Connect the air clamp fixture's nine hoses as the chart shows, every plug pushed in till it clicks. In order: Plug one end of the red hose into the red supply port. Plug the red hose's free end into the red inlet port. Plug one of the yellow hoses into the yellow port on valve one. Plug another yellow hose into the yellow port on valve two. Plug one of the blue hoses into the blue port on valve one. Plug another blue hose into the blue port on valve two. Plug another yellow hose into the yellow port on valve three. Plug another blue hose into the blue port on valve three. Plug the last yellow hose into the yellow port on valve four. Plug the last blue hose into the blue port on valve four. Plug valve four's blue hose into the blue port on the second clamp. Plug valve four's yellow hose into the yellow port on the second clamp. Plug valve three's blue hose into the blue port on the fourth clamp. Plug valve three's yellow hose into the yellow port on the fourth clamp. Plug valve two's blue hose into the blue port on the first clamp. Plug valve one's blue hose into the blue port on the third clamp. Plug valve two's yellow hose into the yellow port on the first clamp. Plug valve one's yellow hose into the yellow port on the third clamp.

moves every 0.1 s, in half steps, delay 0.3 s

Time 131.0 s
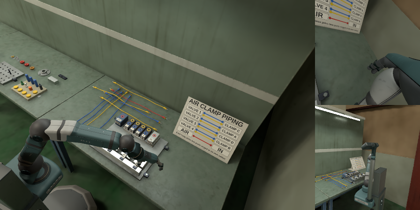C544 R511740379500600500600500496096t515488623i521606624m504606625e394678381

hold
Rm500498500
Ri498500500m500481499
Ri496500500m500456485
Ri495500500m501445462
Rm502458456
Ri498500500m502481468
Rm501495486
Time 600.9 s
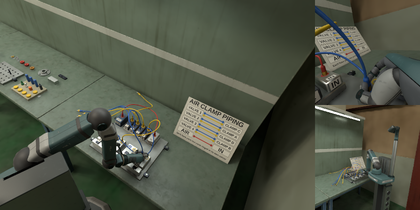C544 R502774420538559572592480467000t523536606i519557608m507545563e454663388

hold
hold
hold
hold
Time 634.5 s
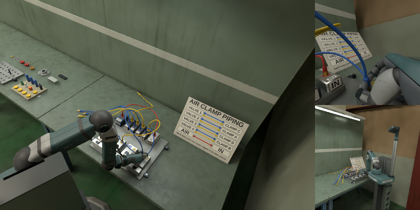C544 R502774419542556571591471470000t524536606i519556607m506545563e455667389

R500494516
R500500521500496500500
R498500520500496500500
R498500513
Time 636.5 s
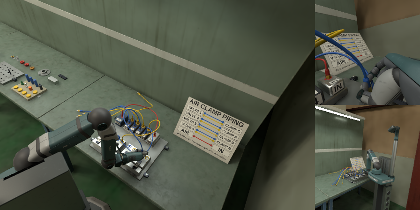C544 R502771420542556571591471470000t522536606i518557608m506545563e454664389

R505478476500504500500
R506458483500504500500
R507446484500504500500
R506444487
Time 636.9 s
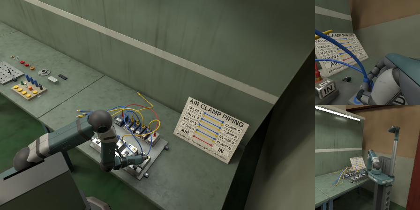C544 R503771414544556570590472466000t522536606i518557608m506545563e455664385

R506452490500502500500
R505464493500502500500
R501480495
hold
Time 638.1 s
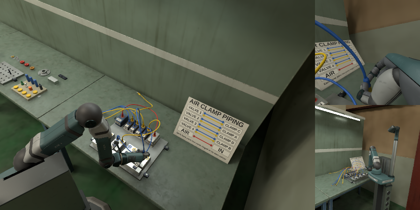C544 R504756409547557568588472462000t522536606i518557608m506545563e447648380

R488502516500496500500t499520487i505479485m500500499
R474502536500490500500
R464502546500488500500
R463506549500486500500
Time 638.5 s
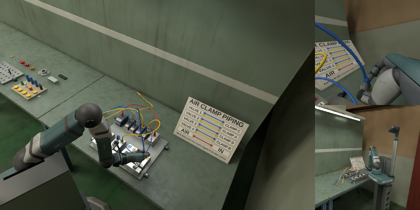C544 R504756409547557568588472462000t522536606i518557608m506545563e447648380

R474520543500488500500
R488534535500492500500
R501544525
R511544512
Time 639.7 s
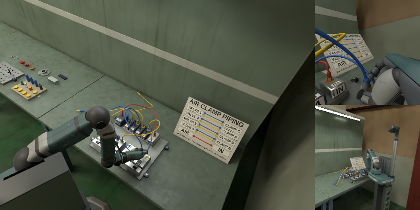C544 R502769421541557572591471470000t521536606i518557608m507545562e453662389

hold
hold
hold
R500502500501502506500
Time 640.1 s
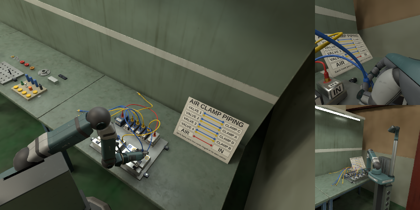C544 R503769420542557571591471470000t521536606i518557608m507545562e453662388

R501504502504502511500
R501506502507504517500
R503506501507506519500
R503506501505504516500
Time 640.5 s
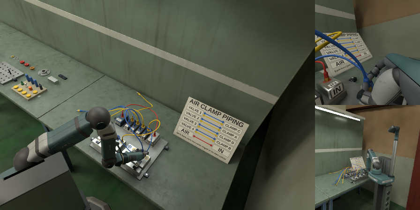C544 R503770420540557572592474469000t521536606i518557608m507545562e453661388

R500506500503504512500
R500506500502502508500
R500508500
R500508500
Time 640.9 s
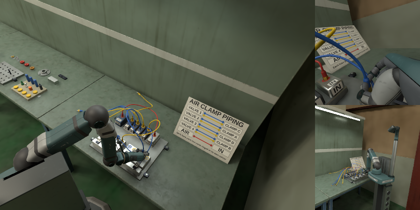C544 R503771420536558573593486465000t521536606i518557608m507545562e452659388

R500508500
R499506498
hold
hold
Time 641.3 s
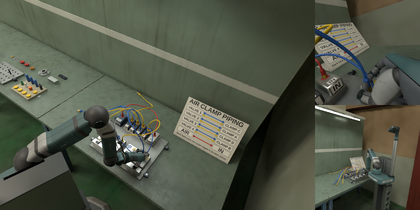C544 R503773420535559573593490464000t521536606i518557608m507545562e452659388

R500504500
Rt498517489i504481487
Rt498513492i503484491
R499504498498500501500t498510494i503487493
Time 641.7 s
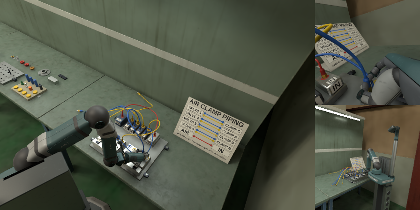C544 R503773420535559573593489464000t522536606i518557608m507545562e452660388

R497506499493498504500t497508496i502489495
R496508498487496505500t497507496i502490495
R496508498487496505500t497506497i502491496
R496508498489496504500i501492496
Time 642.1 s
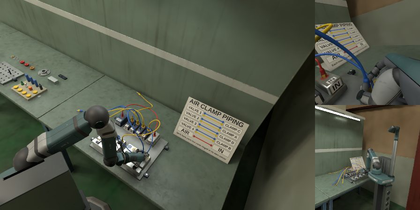C544 R503773420534560573593490465000t521535606i518557608m507545562e452659388

Rt498506497
Rt498506498i501493497
hold
hold
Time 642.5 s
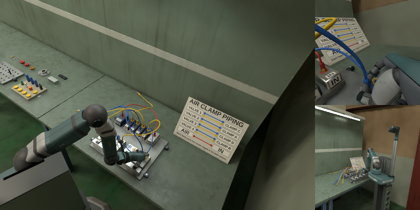C544 R502774420530566568594490468002t520534606i519556609m507545562e450657387

Rt498506498
R500506500t498507497i501492496m500500501
R499508498504502500500t499513493i502487492m500500502
R499512498509504499500t500520488i504481486
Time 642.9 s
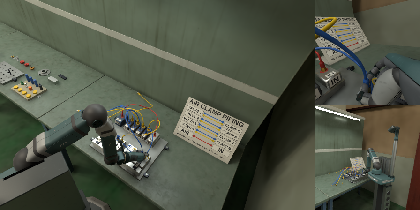C544 R502774420530567568594490469002t520534606i519556609m507545562e450657387

R499516498506502494500t500522487i504480485
R499520498499498487500m500500499
R499522498495496487500
R499524498495496491500i504480486
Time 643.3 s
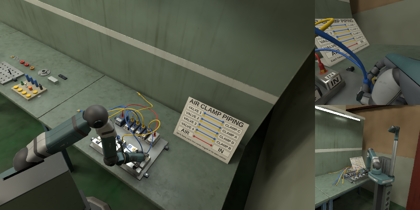C544 R502774419532563570594490467001t521534606i519556608m506545564e451658387

R497524499497498495500
hold
hold
hold
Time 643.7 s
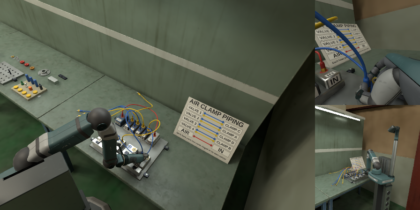C544 R502776419536562570593480469000t523535606i519556607m507545563e454663388

hold
R497512499t498520488i504480487
R497506499t498515492i502486491m500500502
R497504499500500500500t497504498i500499497m500500506
Rt496494501i499509500
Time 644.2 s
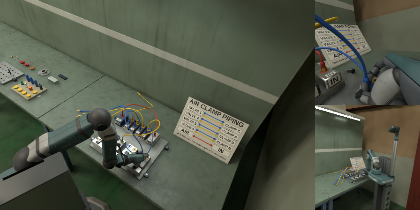C544 R502776419537562570593479469000t523535606i519556607m507545563e454664388

Rt496492502i498511500m500499508
Rt495490503i498510501m500499506
Rt494493500i498507500
Ri498506501
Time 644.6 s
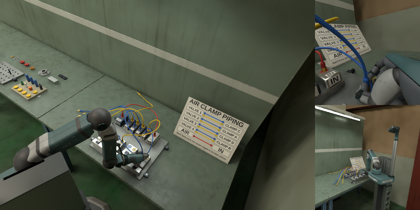C544 R502776419536562570593479470002t522534606i519559607m507544568e454664388

Rt496496499
Rt498500500i500499500
Rt500505499i501494498m500500498
Rt500510497i502488496m500500497
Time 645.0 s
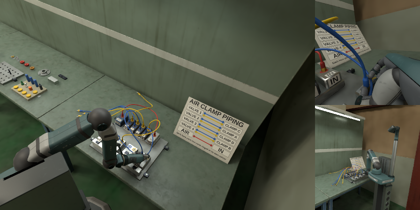C544 R502776419536562570593480469013t518528606i517569607m507543574e454664388

Rt500512495i502487495m500500497
Rt500508497i501493498m500500497
Rt499505499i500499501m500500497
Rt499502500i500501502m500500497
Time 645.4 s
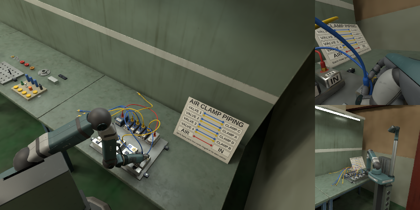C544 R502776419536562570593480470010t518530606i518566606m507543573e454663388

Rt498499501i499504503m500500497
R502500499i499503502m500501498
R496486489500502500500t498500501m500500501
R492464477500504500500t499501500i500501501m500500504
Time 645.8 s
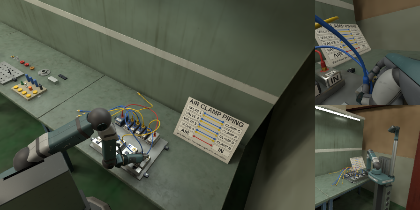C544 R502776419536562570593480470003t519533605i519560605m507543568e454664388

R490434478m500500505
R491412484501502497500t500495500i500505501m500500506
R492398491500502500500i499504500
R493394495
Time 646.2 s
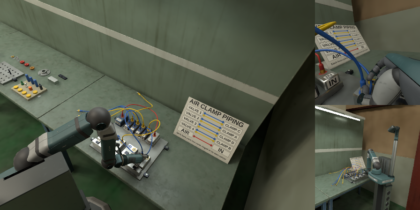C544 R501772417537562569593480468005t518532606i518562607m507544568e453660386

R489392502500500504500
R488392507502500508500
R484392509502500511500
R484392512502498511500
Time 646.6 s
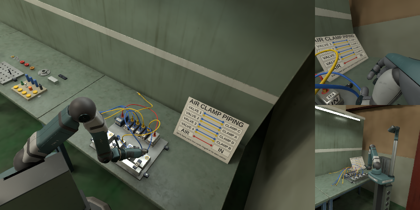C544 R499754414538562568592480467011t518529606i517566608m507543574e439640380

R480392514503498512500
R479396516502498515500
R474398522500498521500
R463406528502498527500
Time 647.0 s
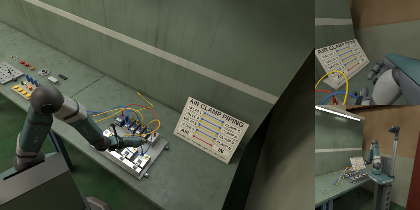C544 R496727416534563570593487467012t518528606i517566608m507544574e414622371

R453426534501498534500
R447448540500498537500
R446472543499500538500
R444490544497500539500
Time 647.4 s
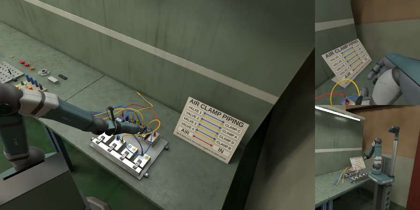C544 R490706420523567571595501468012t518528606i517566608m507544574e389615360

R444498546494500538500
R444500546491500537500
R442502547490500538500
R440504548487502537500
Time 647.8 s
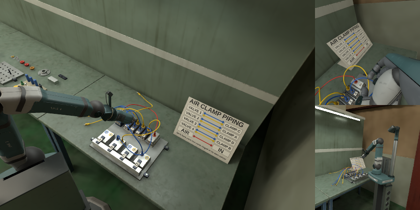C544 R477698428504571571591527467012t518528606i517566608m507544574e381615356

R438504549484502537500
R438504552481502534500
R438502552480502533500
R436502553477502532500
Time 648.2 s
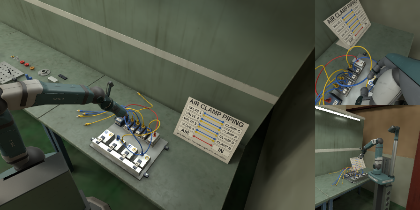C544 R464698437485574565580548463012t518528606i517566608m507544574e383615358

R434504554475502528500
R434506554473504525500
R433510552470504524500
R435518551468504521500
